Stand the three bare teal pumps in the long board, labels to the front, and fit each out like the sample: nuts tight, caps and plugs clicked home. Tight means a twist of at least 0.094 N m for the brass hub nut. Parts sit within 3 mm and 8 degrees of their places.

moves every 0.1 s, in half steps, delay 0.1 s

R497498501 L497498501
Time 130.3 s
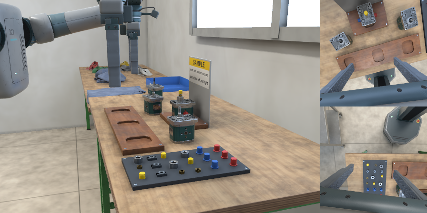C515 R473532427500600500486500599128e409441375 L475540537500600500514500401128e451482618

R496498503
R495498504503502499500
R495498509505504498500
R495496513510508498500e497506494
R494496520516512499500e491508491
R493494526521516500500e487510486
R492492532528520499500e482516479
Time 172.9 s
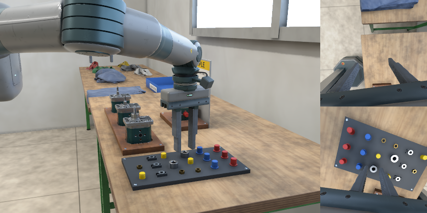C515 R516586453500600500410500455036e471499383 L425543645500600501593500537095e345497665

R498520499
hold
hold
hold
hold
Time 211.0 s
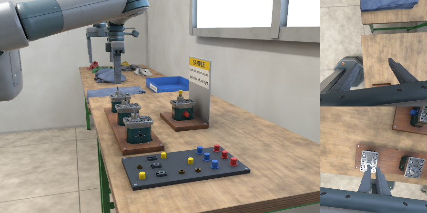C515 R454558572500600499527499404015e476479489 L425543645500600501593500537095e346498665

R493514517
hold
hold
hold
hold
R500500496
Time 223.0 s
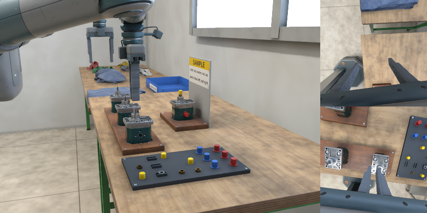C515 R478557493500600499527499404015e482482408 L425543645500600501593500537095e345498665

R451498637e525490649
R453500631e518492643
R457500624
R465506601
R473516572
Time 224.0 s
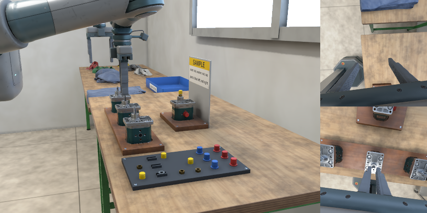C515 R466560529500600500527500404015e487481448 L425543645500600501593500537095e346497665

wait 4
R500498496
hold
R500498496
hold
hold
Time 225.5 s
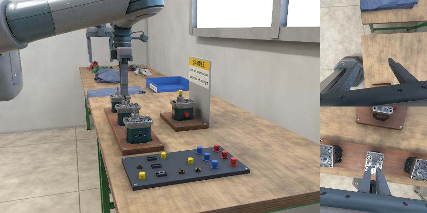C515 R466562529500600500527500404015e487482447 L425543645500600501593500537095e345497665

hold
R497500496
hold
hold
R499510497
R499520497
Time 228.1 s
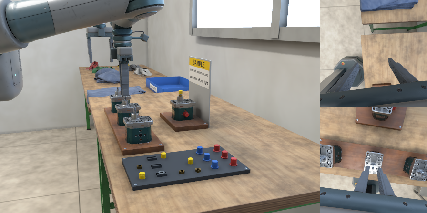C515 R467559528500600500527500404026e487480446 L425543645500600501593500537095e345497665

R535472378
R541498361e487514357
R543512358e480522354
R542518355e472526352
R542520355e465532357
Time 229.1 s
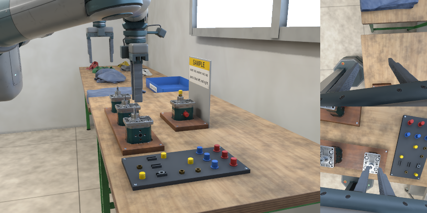C515 R482557478500600501527501404026e476484393 L425543645500600501593500537095e345498665

R542518355e426536387
R542520355e423534396
R545520354e422532404
R545520354e421528413
R542526360
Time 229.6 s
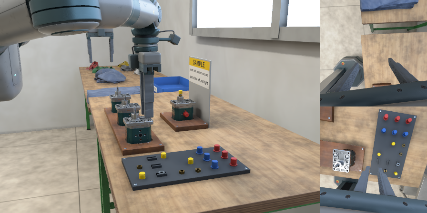C515 R491561450500600501527501404026e461491370 L425543645500600501593500537095e345498665

R540542365
R532564388
R521590421
R513594455
R504582480
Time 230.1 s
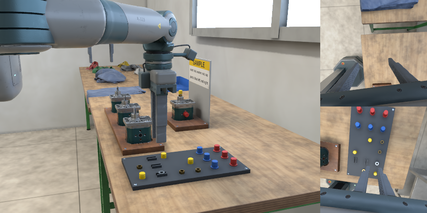C515 R499570426500600500527501404026e448498358 L425543644500600501593500537095e345498665

R499558493
hold
hold
R498502499
hold
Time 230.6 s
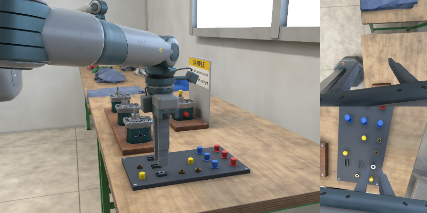C515 R499582424500600500527500404026e447502357 L425543645500600501593500537095e346498665

hold
hold
hold
R499498502
R498498504
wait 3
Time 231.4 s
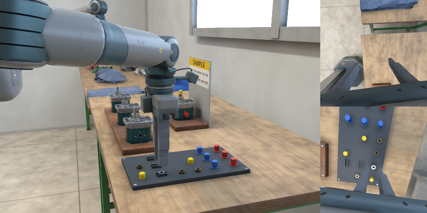C515 R500582424500600500527500404026e447502358 L425543645500600501593500537095e346498665

hold
R498508499500502500500
R498518499
R498526499
R498530499
R499530497
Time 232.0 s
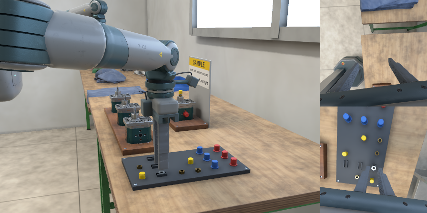C515 R499585424500600500527500404026e448502358 L425543645500600501593500537095e346498665

R499528497
R498520499
hold
hold
hold
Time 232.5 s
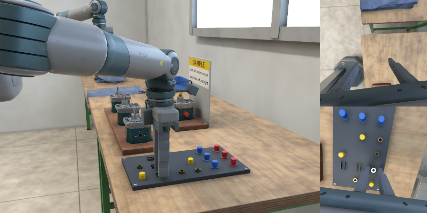C515 R500589424500600500526500404026e448504358 L425543645500600501593500537095e346498665

hold
R498500499500500500474
Re503494504
hold
hold
R498492499
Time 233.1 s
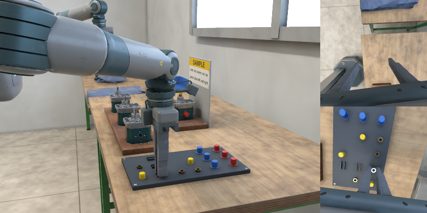C515 R499589424500600500527500404015e448503358 L425543645500600501593500537095e346498665

R498480499
R494468511
R487454534
R476444562
R466446586
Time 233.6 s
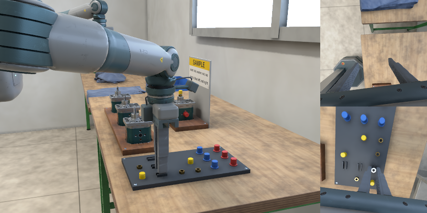C515 R499586425500600500526500404015e449502358 L425543644499600501593500537095e346498665

R462444602e554470549
R459440612
R458438614
R455434614
R455434614502500501500
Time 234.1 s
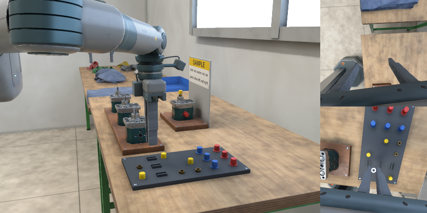C515 R492575445500600499526499404015e458497367 L425543645499600501593500537095e346498665

R455436614
R458436614e562456592
R457436615e560450597
R457444611e554450599
R461458604
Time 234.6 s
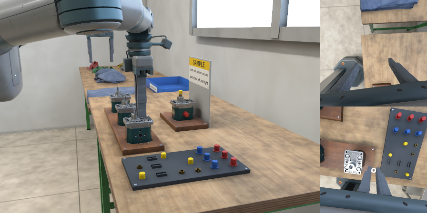C515 R485563467500600500526500404015e471489384 L425543645500600501593500537095e346497665

R468480583
R478504554
R489518526
hold
hold
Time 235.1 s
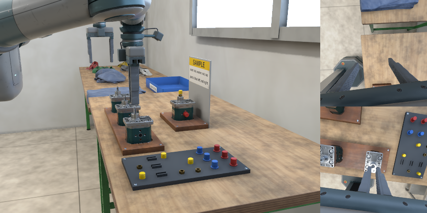C515 R479559483500600500526500404015e478484398 L425543645500600501593500537095e345498665

R496502498
hold
hold
hold
hold
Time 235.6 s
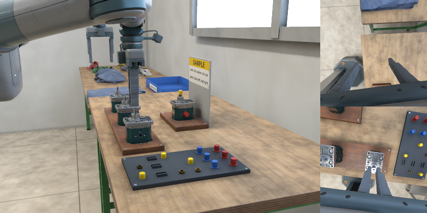C515 R479560484500600500526500404015e478485398 L425543645500600501593500537095e345498665

hold
R498500495
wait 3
R499498497
hold
hold
R499500497
R499504497
R499510497
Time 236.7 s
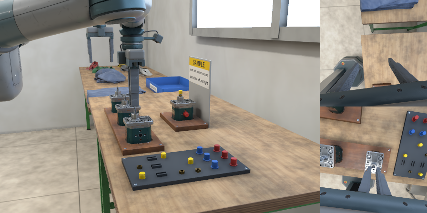C515 R479560483500600500526500404015e478485398 L425543645500600501593500537095e345498665

R499516497
R499514497
hold
hold
hold
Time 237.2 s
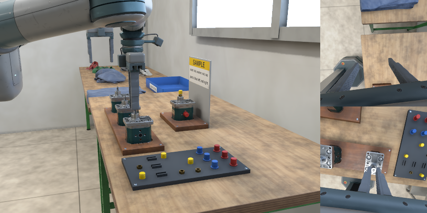C515 R479563483500600500526500404015e478487398 L425543645500600501593500537095e345498665

hold
R499510497
R499520497
R499522497
R499518497
R499510497
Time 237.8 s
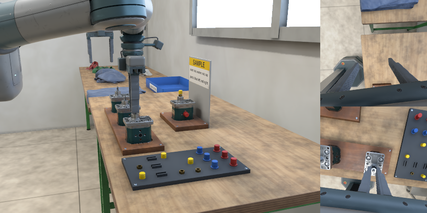C515 R479566483500600500526500404015e479488398 L425543645500600501593500537095e345498665

hold
hold
hold
R499500497500500500510
hold
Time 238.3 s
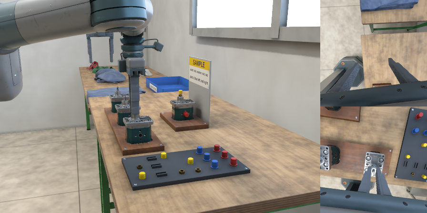C515 R479567483500600500526500404025e479489398 L425543645500600501593500537095e345498665

R498496499
R496476498500498500500
R500452496
R511424483500494500500e485462481
R526414464500492500500e476456469
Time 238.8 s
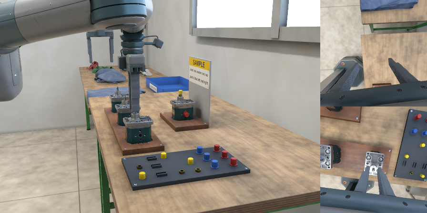C515 R479563483500600500527500404025e479488398 L425543645500600501593500537095e345498665

R547444437500490500500
R565488415500490500500
R579530397500490500500
R585550391500492500500
R586558389500492500500e463546433
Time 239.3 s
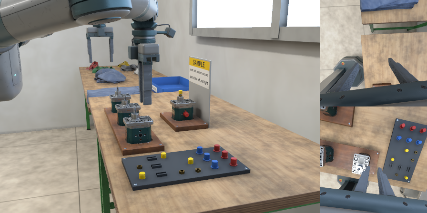C515 R490557470499600500533501406025e473486388 L425543645500600501593500537095e345498665

R585558391498492499500e463538437
R585558391499492497500e466534448
R585558391499492497500e470532457
R586560389499492497500
R585560391499492497500
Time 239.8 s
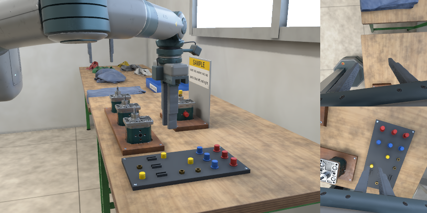C515 R507569449499600500539501408025e465494376 L425543645500600501593500537095e345498665

R582558396498492499500
R573554405498492499500
R553550429
R533544454499496497500
R517530477
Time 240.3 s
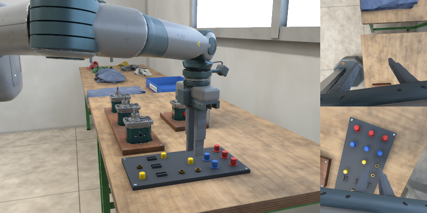C515 R522581430499600500543500410025e462501371 L425543644500600501593500537095e345498665

hold
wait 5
R497498501
hold
hold
R497506501502496501500
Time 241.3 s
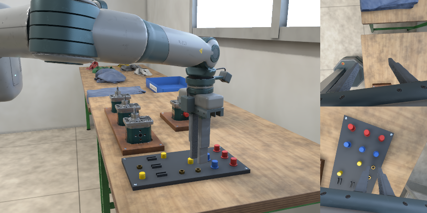C515 R523583429500600500544500410025e462502371 L425543645500600501593500537095e345498665

R496516503502494501500
R496526503e507504508
R497530501500496500500
R498530499
R498528499
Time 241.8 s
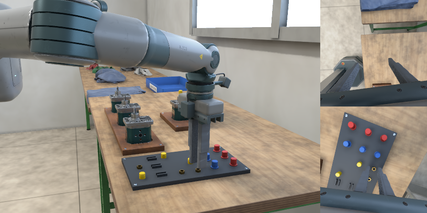C515 R523587429499600500546500411025e462502371 L425543645500600501593500537095e345498665

hold
R498510499
hold
hold
hold
R498498499501500498475
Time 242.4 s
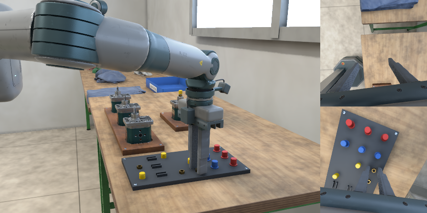C515 R523590429499600500546500411025e463504372 L425543645500600501593500537095e346498665

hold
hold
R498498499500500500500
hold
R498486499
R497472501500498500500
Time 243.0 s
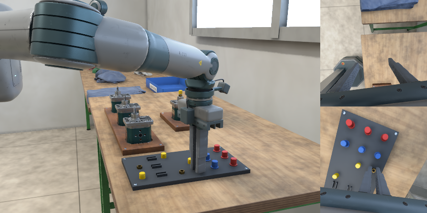C515 R523590429500600500546500411012e463504371 L425543645500600501593500537095e346498665

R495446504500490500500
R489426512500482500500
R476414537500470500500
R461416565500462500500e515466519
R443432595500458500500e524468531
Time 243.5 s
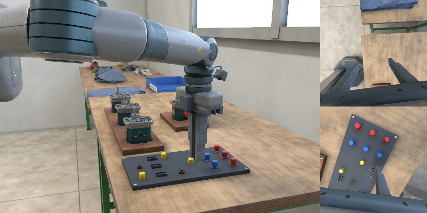C515 R522580431500600500553500415013e462500371 L425543644500600501593500537095e346498665

R434450612499458502500e534472543
R427466622499458502500e540476553
R425472625501460503500
R424476627502460501500
R424474627502460501500
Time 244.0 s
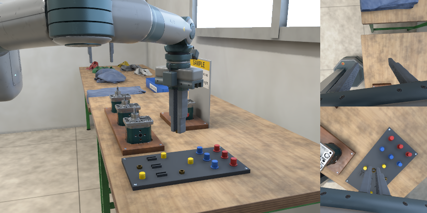C515 R510570452500600500575500434012e468495379 L425543645500600501593500537095e345498665

R424476627502460501500e550478585
R424476627502460501500
R424476627502460501500
R424476627502460501500
R424476627500460500500
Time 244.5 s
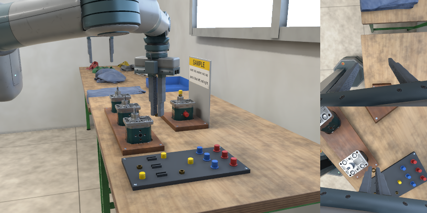C515 R496566478500600500590500456012e477491395 L425543645500600501593500537095e345498665

R424476627500460500500e542480622
R424476627500460500500e537476628
R424474627502460501500e529474633
R425474625502460501500
R426476624502462501500
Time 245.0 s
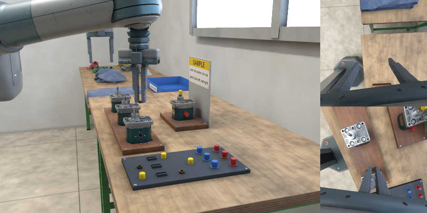C515 R481561503500600499598500483012e486486419 L425543645500600501593500537095e345498665

R429478618502462501500
R434482608502466501500
R448496581502470501500e502496591
R466508552502478501500e500506564
R482512525502486501500e500506534
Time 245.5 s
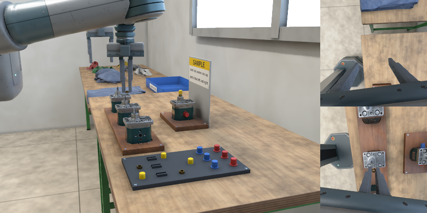C515 R468558526499600499600501507012e488484444 L425543645500600501593500537095e346498665

Re501508516
hold
hold
hold
R499502497
